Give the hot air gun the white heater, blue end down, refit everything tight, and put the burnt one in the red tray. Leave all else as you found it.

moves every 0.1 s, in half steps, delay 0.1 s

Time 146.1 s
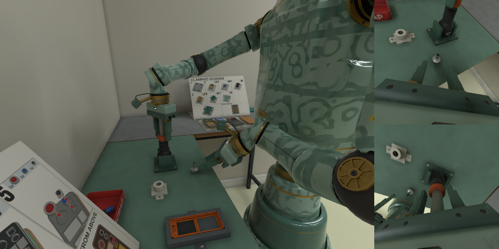C519 R477565401500600501416500555050e513503463 L512581382430563534544500590046e556534292

R501500501500484500500
R500500500500498500500
hold
R500498500500500500460
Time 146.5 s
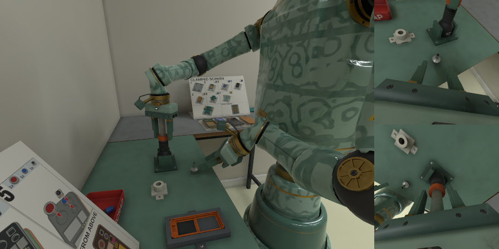C519 R477565401500600500413500548050e513504463 L512581382430563534544500590046e556534292

R501498501500500500460
R503498500500500500463
hold
R503498500500506500500
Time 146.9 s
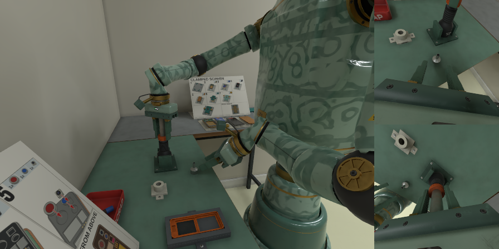C519 R476565402500600501412499548037e513504464 L512581382430563534544500590046e556534292

R503498500500530500500
R503500500500560500500
R501500499500588500500
R501500499500606500500
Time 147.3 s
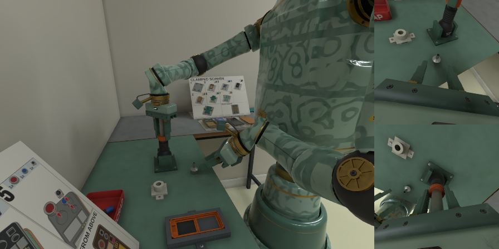C519 R476565402500600501430500571037e513503464 L512581382430563534544500590046e556534292

R501500499500614500500
R501500499500614500500
R501500499500614500500
R501502499501614499500
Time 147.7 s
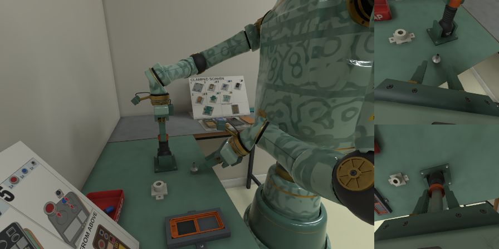C519 R476565402500600500504500600037e512501464 L512581382430563534544500590046e556534292

R501502499501614499500
R501502499500614500500
R501502499501614499500e494484500
R501502499501614499500
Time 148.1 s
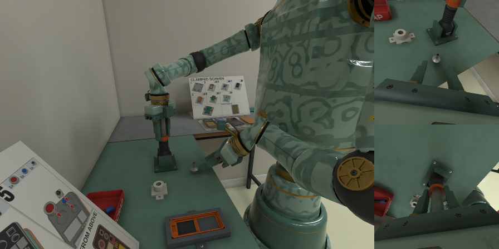C519 R476565402500600500576500565037e511498464 L512581382430563534544500590046e556534292

R500502497501616499500
R500502497501616499500
R500502497500614500500
R501502499499614499500
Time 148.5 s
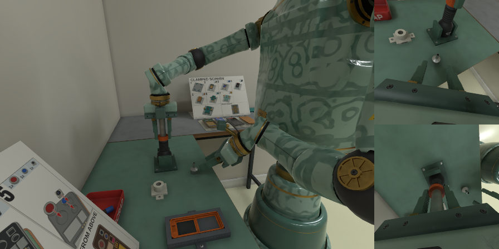C519 R476565402500600500599500487037e510496464 L512581382430563534544500590046e556534292

R501502499499614499500
R501502499500614500500
R501502499500614500500
R501502499499612499500
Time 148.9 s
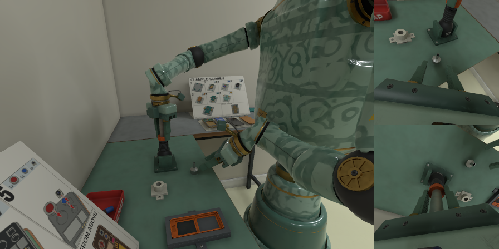C519 R476565402500600500558500418037e510493464 L512581382430563534544500590046e556534292

R501502499500594500500
R500502500500576500500
R500502500500566500500
R500502500500564500500
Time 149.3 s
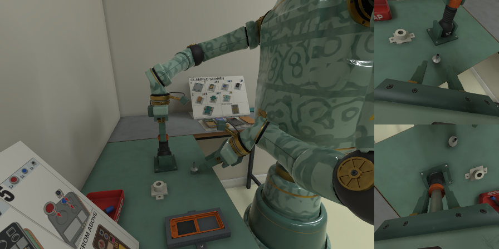C519 R476565402499600500499500400038e509492464 L512581382430563534544500590046e556534292

R501502499500564500500
R501500499499564499500
R501500499500564500500
R500500500500560500500
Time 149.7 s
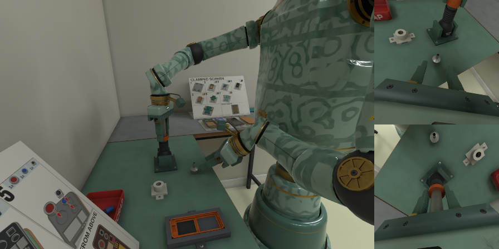C519 R477566402500600500455500410038e509490464 L512581382430563534544500590046e556534292

R500500500500540500500
hold
hold
hold
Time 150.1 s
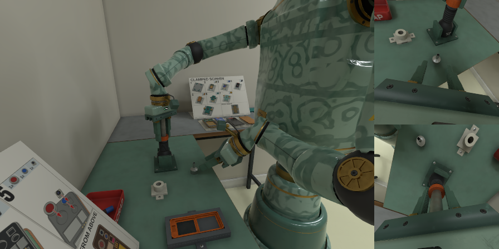C519 R477566402500600500437500422037e508490463 L512581382430563534544500590046e556534292

R500500500500504500513 L493506504
L483514508
L470526514
L464532517
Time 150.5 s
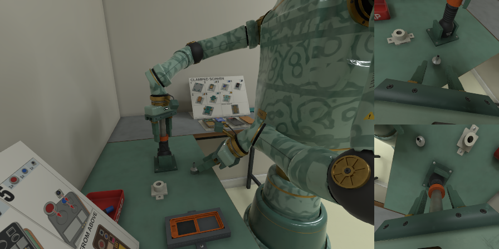C519 R476566402500600500436500423050e508490463 L508584384430563534544500590046e554534295

L468530516
R501496499 L475522512
R501484499 L484514509
R500466500 L491508505
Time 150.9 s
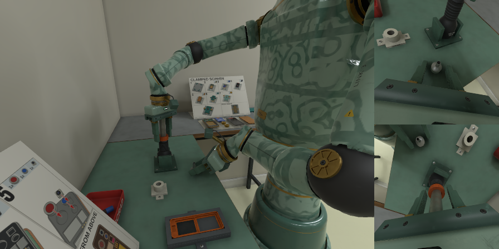C519 R476564401500600500436500423050e508489463 L502590387430563534544500590046e551535299

R501438501 L497504503
R501414501
R500404503
R498406510 L500498500
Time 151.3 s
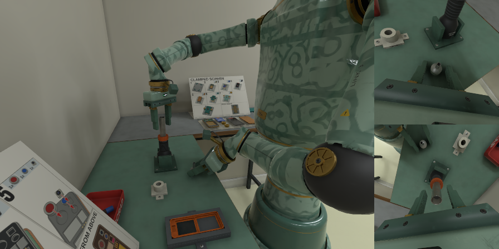C519 R476549402499600500436499423050e507479466 L502590387430563534544500590046e551535299

R492424532500500500500
R483448559500500506500
R476472580501500516500
R471488589500500524500
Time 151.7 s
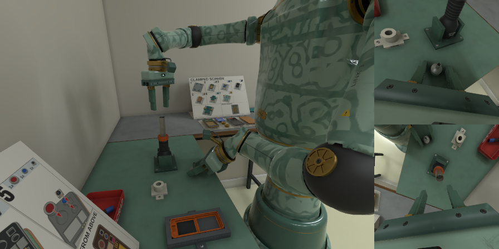C519 R473537412494600500436496423050e510472476 L502590387430563534544500590046e551535299

R468496592502500531500
R468498589501500537500
R468498589501500540500
R468496589501500540500
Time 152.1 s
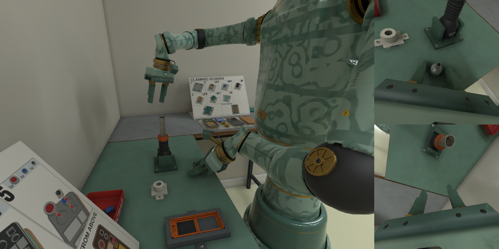C519 R466537431469595500439480423050e519474494 L502590387430563534544500590046e551535299

R468496586501500540500
R473494580501500537500
R479496560500500527500
R487498539501500518500
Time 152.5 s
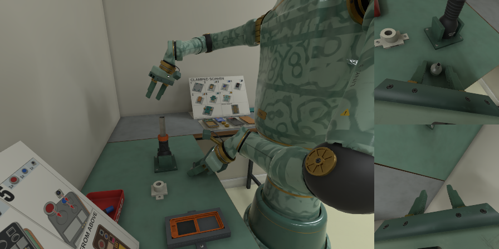C519 R461536448447585500446466423050e531478506 L502590387430563534544500590046e551535299

R494498520
hold
hold
R500500500
L500500500500500500460
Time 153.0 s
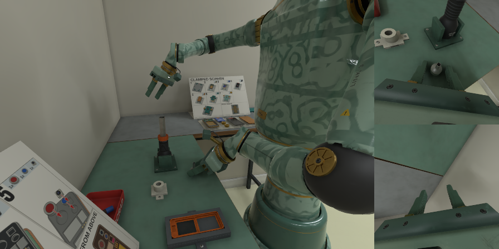C519 R460536450443582501447464423050e533478508 L502590387430563534544500590046e551535299

L500500500500500500460
L500498500500500500468
hold
L501496499
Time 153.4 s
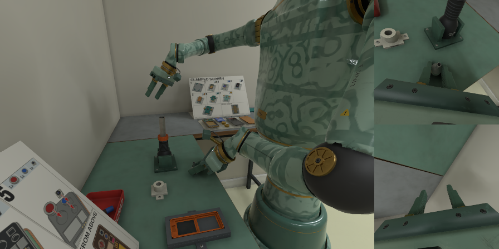C519 R460536450443582501447465423050e533478508 L502590387430563534544500590025e551535299

L501486499
L500470500
L494446505
L486426508497500497500e473482498
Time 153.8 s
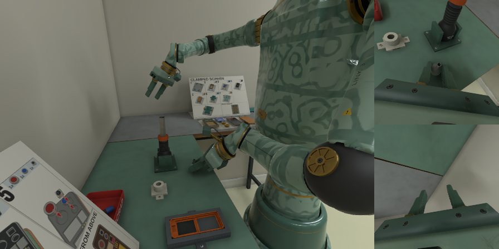C519 R460536450443582501447465423050e533478508 L502584387430563534544500590025e550534298

L473412514496500493500e459476508
L462406524495500491500
L455404528495500488500
L454404529495500488500
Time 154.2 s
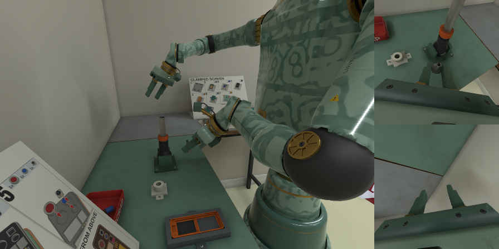C519 R460536450443582501447465423050e533478508 L494565391435569532544500590025e540529302

L454404529495500488500
L454406529495500488500
L454414529495500488500
L454428529493500490500
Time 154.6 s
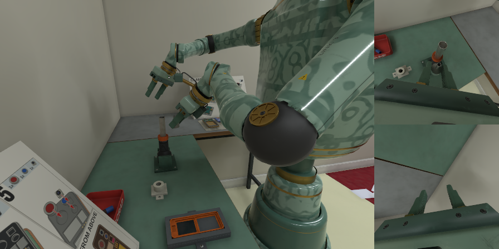C519 R460536450443582501447465423050e533478508 L485546397441575529544500590025e529522312

L452456528496500493500
L452484525497500494500
L460498518499500496500
L473500512
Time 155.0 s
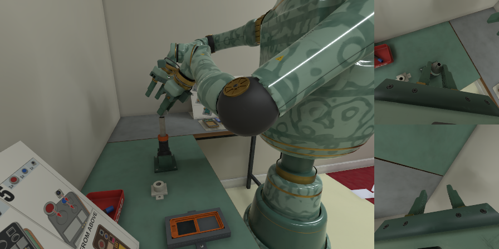C519 R460536450443582501447465423050e533478508 L475540403445579527544500590025e522515320

L488502505
L499500501500500500500
hold
hold
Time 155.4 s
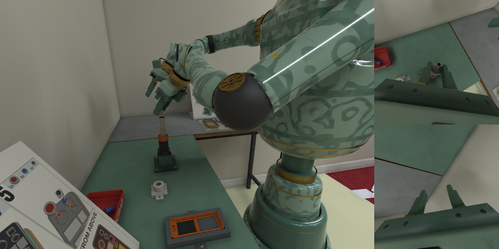C519 R460536450443582501447465423050e533478508 L473540403445579527544500590025e522515321

L501506499
L504510499
L504510499
L503508500
